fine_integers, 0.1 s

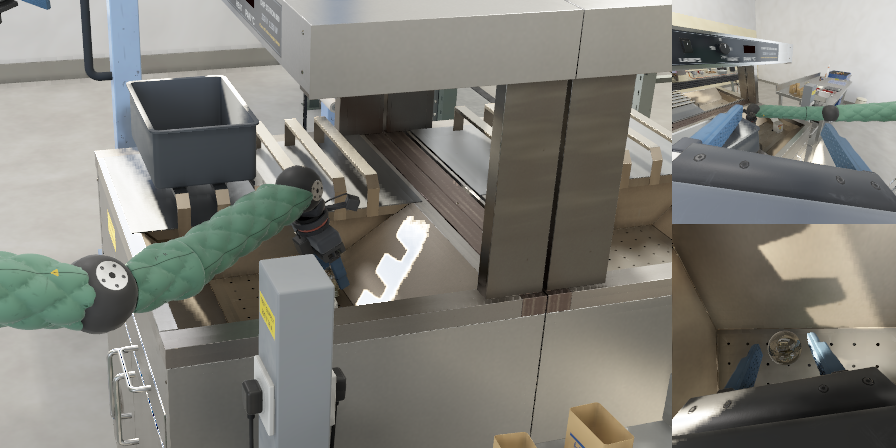R 1061 190 142, 37 8 -92, 20 -98 0, 64. L 536 490 599, 58 -81 -7, -81 -56 -17, 110. Camera 443 -1615 1149, 29 85 -43, 95 -31 3
106109,18972,14159,-30236,-3105,-5965,6399,53643,49008,59950,16768,-10533,17053,11000

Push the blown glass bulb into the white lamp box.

106103,18992,14128,-30252,-3110,-5950,6099,53636,49005,59958,16765,-10546,17063,11000
